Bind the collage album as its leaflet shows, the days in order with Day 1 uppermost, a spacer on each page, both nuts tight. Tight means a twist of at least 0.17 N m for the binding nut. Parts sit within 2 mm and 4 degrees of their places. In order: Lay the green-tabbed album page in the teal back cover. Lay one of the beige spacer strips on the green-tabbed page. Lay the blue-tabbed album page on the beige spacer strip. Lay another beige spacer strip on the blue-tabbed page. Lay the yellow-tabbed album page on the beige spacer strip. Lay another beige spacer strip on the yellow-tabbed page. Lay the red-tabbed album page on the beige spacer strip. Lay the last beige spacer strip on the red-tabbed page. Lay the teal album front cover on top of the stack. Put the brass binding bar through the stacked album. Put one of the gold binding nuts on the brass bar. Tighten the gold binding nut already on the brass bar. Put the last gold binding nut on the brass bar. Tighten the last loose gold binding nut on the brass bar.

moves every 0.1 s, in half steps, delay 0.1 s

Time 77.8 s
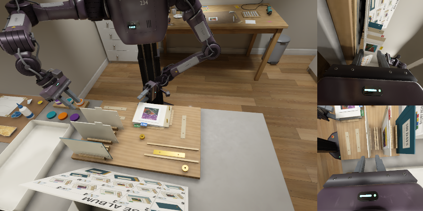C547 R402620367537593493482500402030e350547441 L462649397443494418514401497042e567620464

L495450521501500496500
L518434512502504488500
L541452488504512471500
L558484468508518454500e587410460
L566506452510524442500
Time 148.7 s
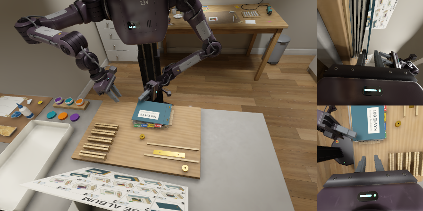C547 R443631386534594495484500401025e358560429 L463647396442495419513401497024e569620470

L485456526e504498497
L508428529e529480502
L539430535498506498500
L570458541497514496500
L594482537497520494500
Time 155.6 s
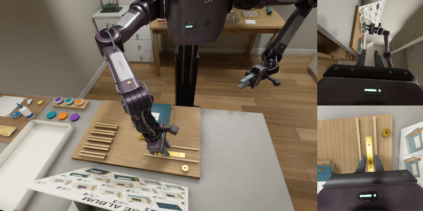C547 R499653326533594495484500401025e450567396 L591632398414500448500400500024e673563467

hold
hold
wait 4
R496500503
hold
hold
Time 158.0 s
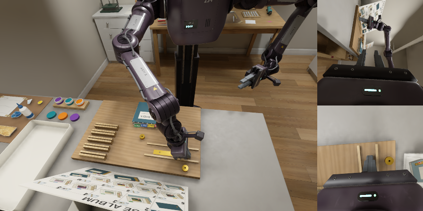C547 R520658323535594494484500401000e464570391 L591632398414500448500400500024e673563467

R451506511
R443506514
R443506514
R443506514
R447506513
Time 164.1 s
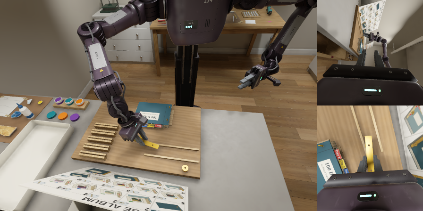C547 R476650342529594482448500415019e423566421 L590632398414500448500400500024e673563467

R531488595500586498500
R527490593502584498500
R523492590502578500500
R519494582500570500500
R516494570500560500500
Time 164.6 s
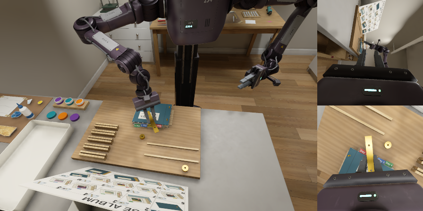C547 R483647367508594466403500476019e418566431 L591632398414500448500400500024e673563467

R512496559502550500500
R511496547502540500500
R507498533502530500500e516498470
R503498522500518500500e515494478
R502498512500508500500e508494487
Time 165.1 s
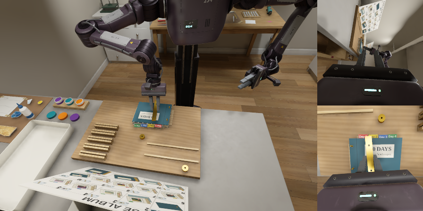C547 R486646379496594466401501515019e421567425 L591632398414500448500400500024e673563467

R501498508500504500500e509492489
hold
hold
R498500502
hold
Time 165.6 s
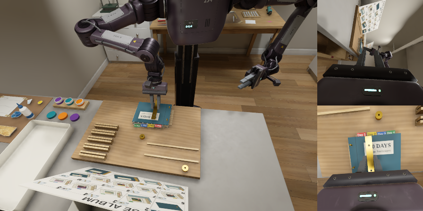C547 R486646380494594466402500517019e421566424 L591632398414500448500400500024e673563467

hold
hold
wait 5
R508500499
R520500495e520494469
R535500491502502500500e533490449
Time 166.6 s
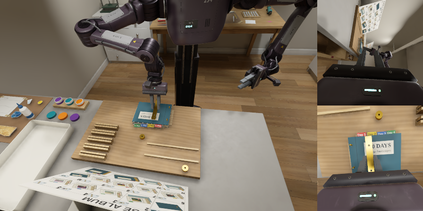C547 R488647380495594466401501517019e423566421 L590632398414500448500400500024e673563467

R546500485e546490439
R550500485e552486438
R546500485500500502500e551486443
R531500492e537486461
R518500496e523484477
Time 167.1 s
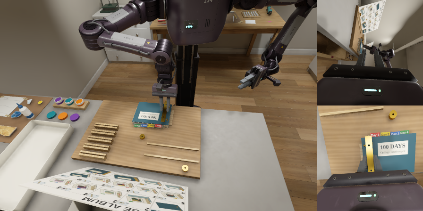C547 R500647376494594467402500518019e435562407 L591632398414500448500400500024e673563467

R508498499e512488488
R502498502e507490493
R498502502e506490497
R498506502e501490496
R498508502e503488495
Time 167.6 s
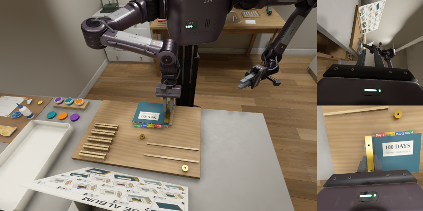C547 R502648375494594467402500518019e437559405 L591632398414500448500400500024e673563467

R498508500e503492495
R498510502e506496497
R498510502e505492495
R498510502
R500510502
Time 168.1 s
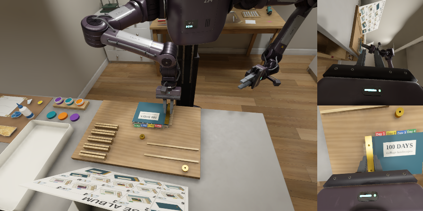C547 R502650375494594467402500518019e438557404 L591632398414500448500400500024e673563467

hold
R498500502
hold
hold
R498500502500500500518
hold
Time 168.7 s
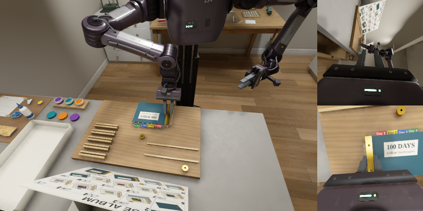C547 R502652375494594467402500518019e438558404 L591632398414500448500400500024e673563467

hold
hold
hold
hold
R496486501
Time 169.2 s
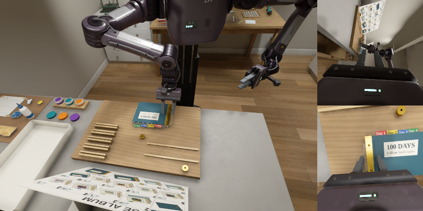C547 R502652375494594467402500518037e438558404 L591632398414500448500400500024e673563467

R494466497500498500500
R477456481506484501500
R448458459517464504500
R427466439523452503500
R420480432525448503500
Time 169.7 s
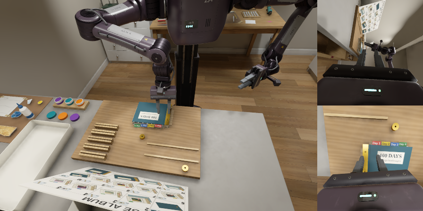C547 R492642367498597476400497495037e430552412 L591632398414500448500400500024e673563467

R422498432523446503500
R424518436523446505500
R429534441521448505500e530498468
R436542448519454503500
R455538464512468502500
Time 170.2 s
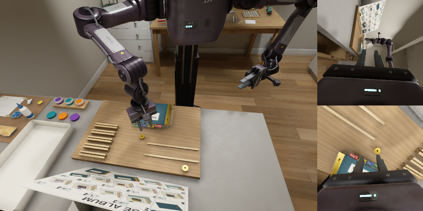C547 R472648349501600498414500449037e433552408 L591632398414500448500400500024e673563467

R478532485505484503500
R492522499500496502500
R498510502
R500504502
hold
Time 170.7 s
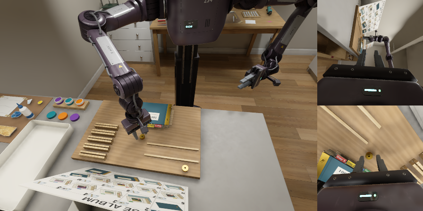C547 R469654347500600500418500443037e436554406 L591632398414500448500400500024e673563467

hold
hold
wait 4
R503506504
R503516506
R503518506
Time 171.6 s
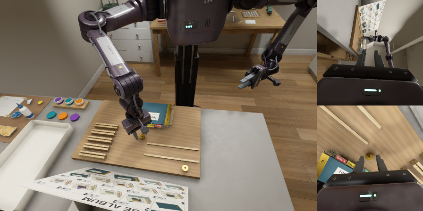C547 R470655347500600500418500443037e436555405 L591632398414500448500400500024e673563467

R501516504
R500512502
R498508502
hold
hold
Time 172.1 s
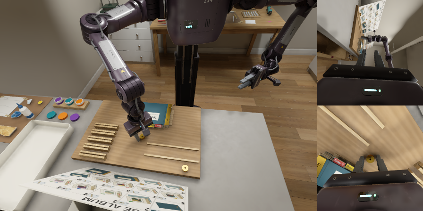C547 R470659347500600500418500443037e437556405 L591632398414500448500400500024e673563467

hold
R500498502500498500463
hold
hold
hold
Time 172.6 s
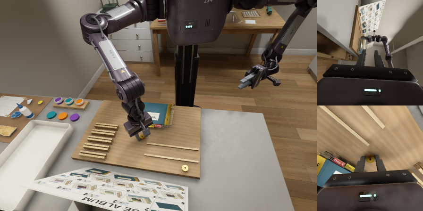C547 R470659347500600500418500442023e437556405 L591632398414500448500400500024e673563467

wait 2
R498496502
R498484502
R503466506500496500500
R515446524500476500500
R531432546500454500500
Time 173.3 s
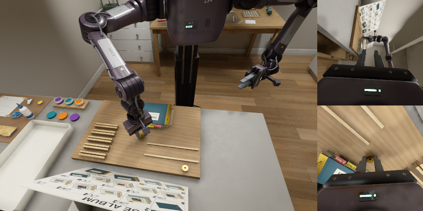C547 R471654348500600500420500439022e435553407 L591632398414500448500400500024e673563467

R541436561500438500500
R548452568500430500500e488472516
R550486570502432500500e495482507
R546518568502438500500e504496497
R535526550502454500500
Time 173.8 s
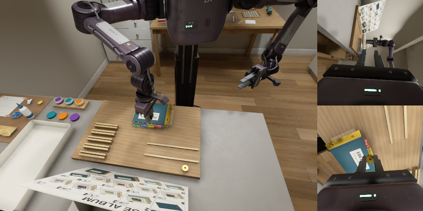C547 R483643365499600500468500405022e432547410 L591632398414500448500400500024e673563467

R520516530500474498500
R508508517500488498500
R501504510500494500500
R501500506500498500500
hold
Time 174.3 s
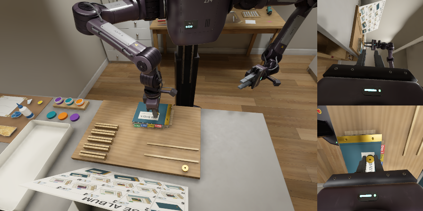C547 R487647371500600500487500401022e432548410 L591632398414500448500400500024e673563467

hold
R498500500
hold
hold
hold
R506498499
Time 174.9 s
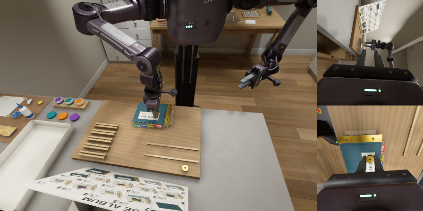C547 R487647371500600500487500401022e432548410 L591632398414500448500400500024e673563467

R514498496
R527500490
R538500485
R542500484
R539498487
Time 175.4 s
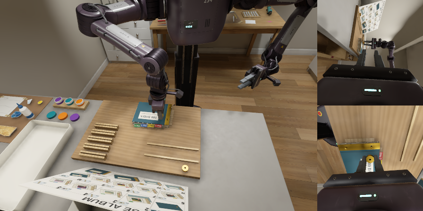C547 R495647368500600500487500401022e439548404 L591632398414500448500400500024e673563467

R527498490
R515500494
R506502497
R500506502
R498508502
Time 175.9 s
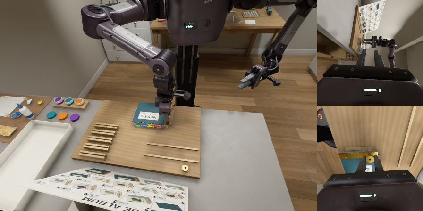C547 R500648366500600500487500401022e442549401 L591632398414500448500400500024e673563467

R498508502
R498508502
R498508502
R498510502
R498510502
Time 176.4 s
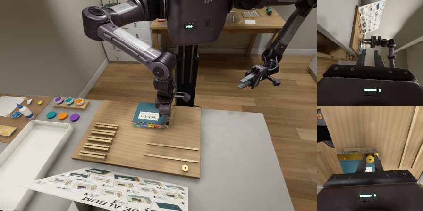C547 R500650366500600500487500401022e443550401 L591632398414500448500400500024e673563467

hold
hold
R498502500500520500500
R498502502500544500500
R498502502500572500500
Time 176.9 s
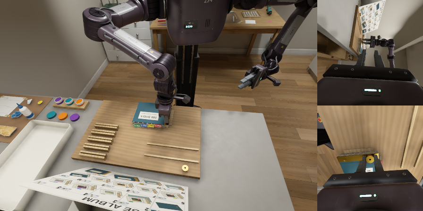C547 R500651366500600500471500404022e442551401 L591632398414500448500400500024e673563467

R498502502500594500500e498514500
R498502502500606500500
R498502502500610500500
R498502502500610500500
R500502502500608500500
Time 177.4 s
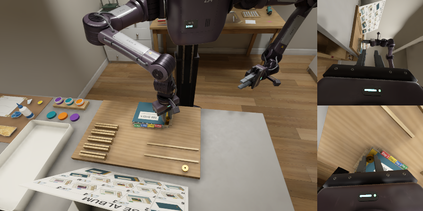C547 R500651366500600500405500469022e441556402 L591632398414500448500400500024e673563467

R500502502500608500500e502510498
R500502502500608500500e505492495 Le502502498
R500502502500608500500
R500502502500610500500e501508496
R500500502500610500500e507496495 Le500500500
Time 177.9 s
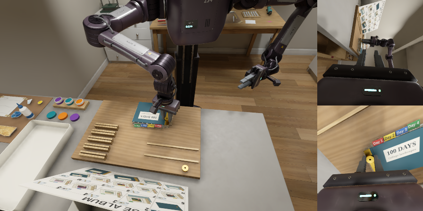C547 R500651366500600500424500565022e441557402 L591632398414500448500400500024e673563467

R500500502500608500500
R500500502500608500500e503506495
R500500502500608500500e507496495 Le500504498
R500500500500608500500
R500500500500608500500e503508495
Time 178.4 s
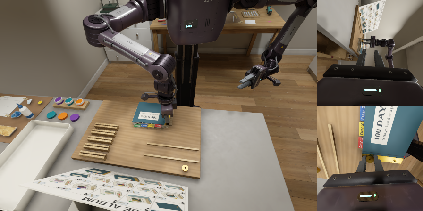C547 R500651366500600500516500599022e441557401 L591632398414500448500400500024e673563467

R500500500500608500500e503496495
R500500500500606500500
R500500500500606500500e502504498
R498500500500608500500e504492497
R498500500500608500500
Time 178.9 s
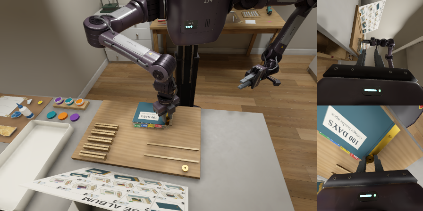C547 R500651366500600500592500538022e441556401 L591632398414500448500400500024e673563467

R498500500500600500500
R498500500500568500500e500508500
R498500500500532500500
R498500500500512500500
hold
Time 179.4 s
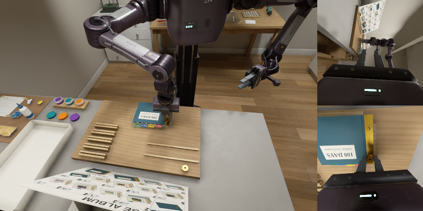C547 R500651366500600500599500485022e441558402 L591632398414500448500400500024e673563467

hold
R498500500500518500510
R498500502500526500500
R498500502500476500500
R498500502500416500500e505486495
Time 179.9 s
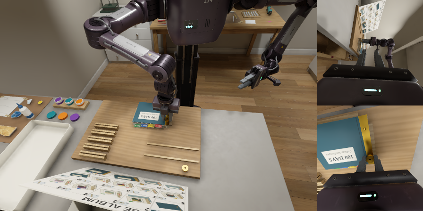C547 R500651366500600500599500484029e441558402 L591632398414500448500400500024e673563467

R498500502500390500500
R498498502500384500500
R499498504500384498500e504480497
R498498502500384498500
R498498502500384500500
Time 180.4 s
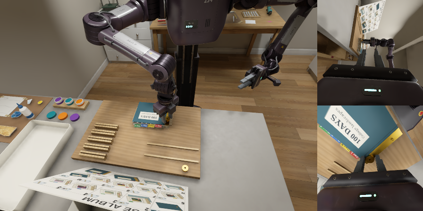C547 R500651366500600500560500580032e442553401 L591632398414500448500400500024e673563467

R498500502500384500500e509480495
R498498502500384500500
R498498502498384500500
R498498502500384500500e513476494
R498500502500384500500
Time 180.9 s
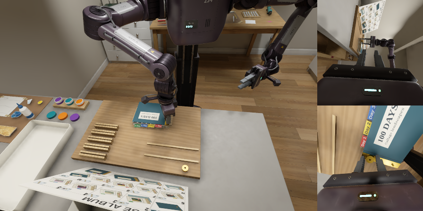C547 R500651366500600500456500590032e444547400 L591632398414500448500400500024e673563467

R498498500500386498500
R498498502500386498500e514476496
R498498502500384500500
R498498502500384500500e506494497
R498500502500384498500
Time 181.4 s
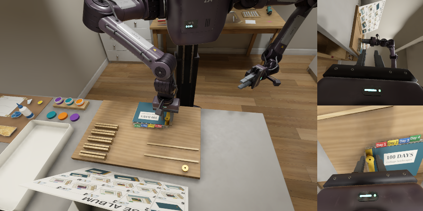C547 R500651366500600500400500501032e447542399 L591632398414500448500400500024e673563467

R498500502500384498500e500504500
R498498500498384500500
R498498502500384500500e502506498
R498498502500384500500
R496500503500386500500e496504501
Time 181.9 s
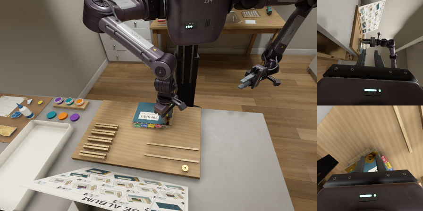C547 R500651366500600500453500411032e447542399 L591632398414500448500400500024e673563467

R498498502500384498500
R498500502500384500500e502502498
R498498500500384500500
R498500502500388500500
R500498502500408500500
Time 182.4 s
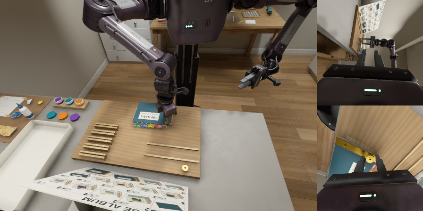C547 R500651366500600500557500418032e447541399 L591632398414500448500400500024e673563467

R498498502500426500500
R498498502500436498500e516480498
R498500502500448500500e536456495
R498498502500472500500
hold
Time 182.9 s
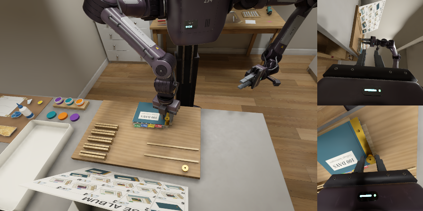C547 R500651366500600500591500458032e453533399 L591632398414500448500400500024e673563467

hold
hold
hold
R498500500500502500468
R498500500500504500500
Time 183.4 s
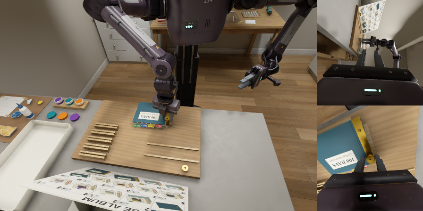C547 R500651366500600500591500458032e453533399 L591632398414500448500400500024e673563467

R498498502500508500500
R498498502500522500500
R498500502500556500500
R498500502500592500500e474538502
R498500502500608500500e466558503
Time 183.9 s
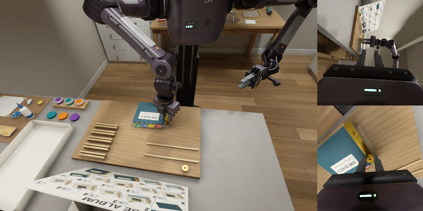C547 R500651366500600500565500424024e449537399 L591632398414500448500400500024e673563467

R498500502500610500500
R498500502500610500500
R498500502500610500500
R498500502500610500500
R498500502500610500500
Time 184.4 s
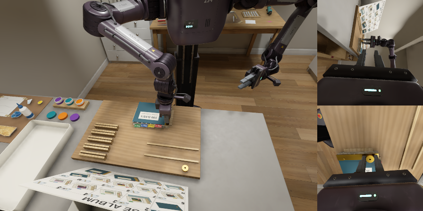C547 R500651366500600500467500406024e444547400 L591632398414500448500400500024e673563467

R498500502500610500500
R498500502500610500500e504508497
R498500502500610500500
R498500500500610500500
R498500500500610500500
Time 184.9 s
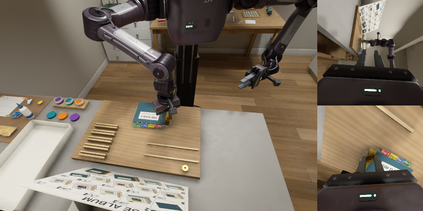C547 R500651366500600500402500481024e442552401 L591632398414500448500400500024e673563467

R498500500500610500500e498516500
R498500500500610502500
R498500500500610502500
R498500500500610500500
R498500502500610500500e502502498 Le500502500
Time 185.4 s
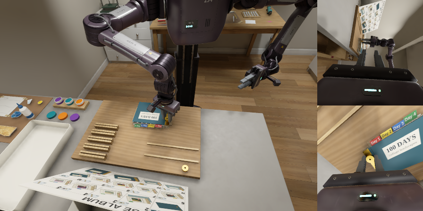C547 R500651366500600500435500576024e441557402 L591632398414500448500400500024e673563467

R498500502500610500500e504492497
R498500502500610500500
R496500503500610500500e502506498 Le502502498
R496500503500610500500
R496500503500610500500e506494497 Le502502498
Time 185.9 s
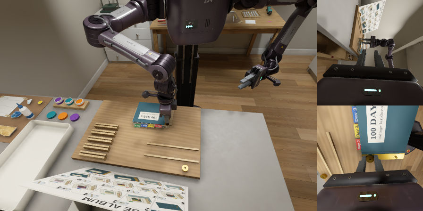C547 R500651366500600500533500595024e441557402 L591632398414500448500400500024e673563467

R498498502500610500500
R498498502500610500500e502506498
R498498502500610500500e503496495
R498498502500610500500e503494495
R498498502500602500500
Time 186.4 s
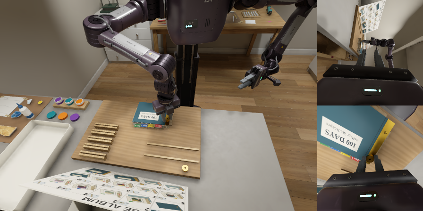C547 R500651365500600500598500519024e441556401 L591632398414500448500400500024e673563467

R498498502500570500500
R498498502500532500500
R498498502500510500500
hold
hold
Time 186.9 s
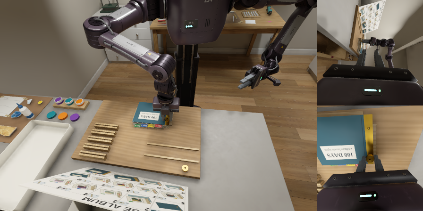C547 R500651366500600500599500486024e441558402 L591632398414500448500400500024e673563467

R498498502500520500510
R498498502500528500508
R498498502500478500500
R498498502500416500500
R498498502500388500500e507480495
